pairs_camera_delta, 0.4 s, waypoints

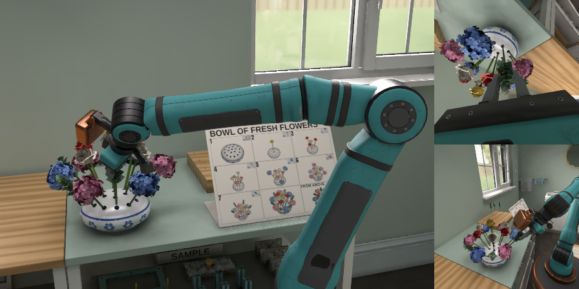R -261 62 1216, -33 51 79, -49 62 -61, 29. Base. Camera 1423, -1 -95 -30

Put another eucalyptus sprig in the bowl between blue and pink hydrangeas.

position x=-2 y=+10 z=+13 grip=-3 | base forward=+0 left=+0 turn_left=+0.0
